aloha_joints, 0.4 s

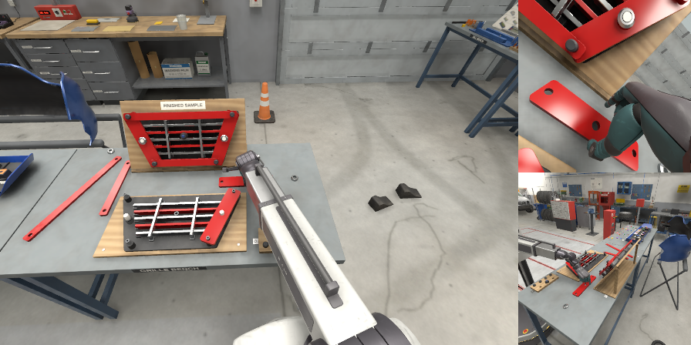R joints -17 81 133 -14 -46 23, 741 193 26, 1 0 -100, 100 1 1, 42, tips 15 6 122, 15 89 122, 7 36 86, -8 32 78, -18 32 70. Torso joints 695. Base. Head -3 47. Camera 34 168 803, 68 -4 -73, -5 -100 0
[-0.296, 1.412, 0.133, -0.246, -0.796, 0.402, 0.45, 0.015, 0.006, 0.122, 0.015, 0.089, 0.122, 0.007, 0.036, 0.086, -0.008, 0.032, 0.078, -0.018, 0.032, 0.070, 0.695, 0.000, 0.000, 0.000, -0.053, 0.818]

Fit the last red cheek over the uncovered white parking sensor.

[-0.292, 1.373, 0.133, -0.253, -0.759, 0.411, 0.38, 0.015, 0.010, 0.122, 0.015, 0.083, 0.123, 0.007, 0.036, 0.086, -0.008, 0.032, 0.078, -0.017, 0.032, 0.070, 0.695, 0.000, 0.000, 0.000, -0.053, 0.818]
